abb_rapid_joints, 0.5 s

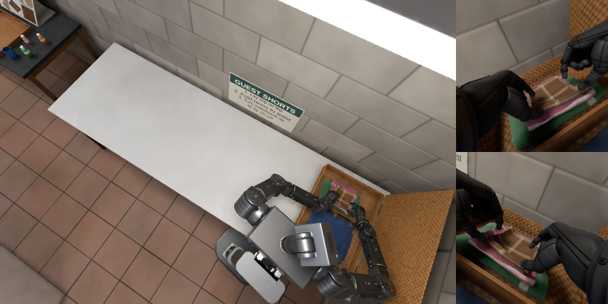R joints 46 54 -83 79 -19 6 109, 554 -240 87, 15 43 -89, 93 25 28, 16, tips 12 19 105, 13 59 105, 5 36 62, -8 34 55, -19 33 49. L joints 44 -1 -86 67 -14 -55 109, 537 -148 89, 30 -35 -89, -96 -9 -28, 16, tips 13 -19 105, 13 -59 105, 6 -37 63, -8 -34 55, -18 -32 50. Torso joints 860. Base. Camera -115 191 1583, 27 21 -94, 68 -73 3
T_ROB_R: MoveAbsJ [45.6,54.2,-82.8,78.7,-19.2,5.8,109.2], vmax, fine, tool0;
T_ROB_R: g_MoveTo 15.9;
T_ROB_R: Set_thumb [12.2,19.2,104.7];
T_ROB_R: Set_index [12.6,59.2,105.3];
T_ROB_R: Set_middle [5.4,36.3,62.1];
T_ROB_R: Set_ring [-8.4,34.3,54.9];
T_ROB_R: Set_little [-18.5,33.3,48.9];
T_ROB_L: MoveAbsJ [43.8,-0.9,-86.1,67.3,-14.2,-54.9,108.7], vmax, fine, tool0;
T_ROB_L: g_MoveTo 16.1;
T_ROB_L: Set_thumb [13.0,-19.2,104.5];
T_ROB_L: Set_index [12.9,-59.2,105.5];
T_ROB_L: Set_middle [5.7,-36.5,62.5];
T_ROB_L: Set_ring [-8.3,-33.5,55.4];
T_ROB_L: Set_little [-18.2,-32.5,49.7];
Set_torso [860.2];
Set_base [0.0,0.0,0.0];

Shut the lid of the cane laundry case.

T_ROB_R: MoveAbsJ [87.7,52.4,-127.4,85.7,-12.7,4.1,129.8], vmax, fine, tool0;
T_ROB_R: g_MoveTo 15.8;
T_ROB_R: Set_thumb [12.2,19.3,104.8];
T_ROB_R: Set_index [12.4,59.3,105.3];
T_ROB_R: Set_middle [5.3,36.5,62.1];
T_ROB_R: Set_ring [-8.3,34.2,55.3];
T_ROB_R: Set_little [-17.5,33.3,50.1];
T_ROB_L: MoveAbsJ [52.7,2.4,-80.2,76.9,7.4,-61.9,95.8], vmax, fine, tool0;
T_ROB_L: g_MoveTo 16.0;
T_ROB_L: Set_thumb [12.9,-19.4,104.5];
T_ROB_L: Set_index [12.9,-58.9,105.5];
T_ROB_L: Set_middle [5.6,-36.6,61.8];
T_ROB_L: Set_ring [-8.4,-33.8,55.1];
T_ROB_L: Set_little [-18.0,-32.5,49.7];
Set_base [-0.1,0.0,0.0];
